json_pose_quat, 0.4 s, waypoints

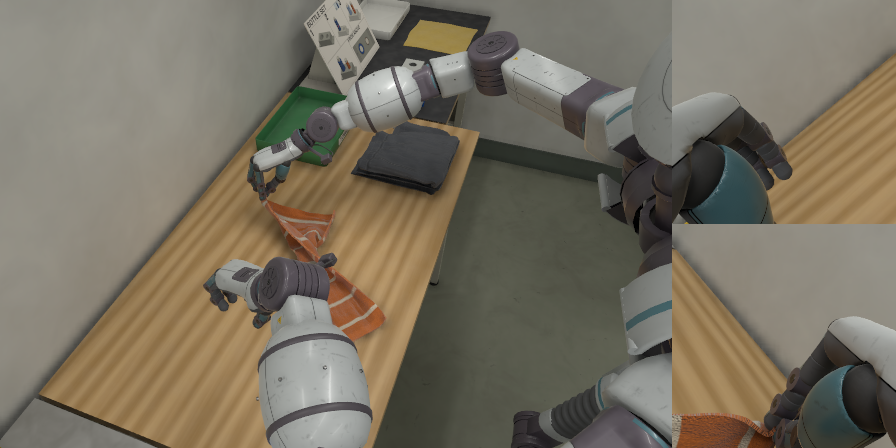R 870 -411 116, 25 12 -96, 86 42 28, 0, tips 19 53 151, 32 61 154, 6 59 154. L 725 80 272, 16 -8 -98, -92 35 -18, 51, tips 21 -22 153, 30 -93 155, 6 -94 155. Base. Camera 398 674 1136, 17 -69 -70, -97 -24 0
{"right": {"position": [0.870, -0.411, 0.116], "rotation": [0.075, 0.526, 0.839, 0.118], "gripper": 0.000, "thumb": [0.019, 0.053, 0.151], "index": [0.032, 0.061, 0.154], "middle": [0.006, 0.059, 0.154]}, "left": {"position": [0.725, 0.080, 0.272], "rotation": [0.044, -0.563, 0.822, -0.079], "gripper": 0.051, "thumb": [0.021, -0.022, 0.153], "index": [0.030, -0.093, 0.155], "middle": [0.006, -0.094, 0.155]}, "base": [0.000, 0.000, 0.000]}

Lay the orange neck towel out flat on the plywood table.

{"right": {"position": [0.913, -0.417, 0.086], "rotation": [0.085, 0.519, 0.841, 0.131], "thumb": [0.024, 0.071, 0.144], "index": [0.029, 0.045, 0.147], "middle": [0.007, 0.053, 0.150]}, "left": {"position": [0.667, 0.114, 0.252], "rotation": [0.033, -0.610, 0.790, -0.056], "middle": [0.006, -0.094, 0.154]}}
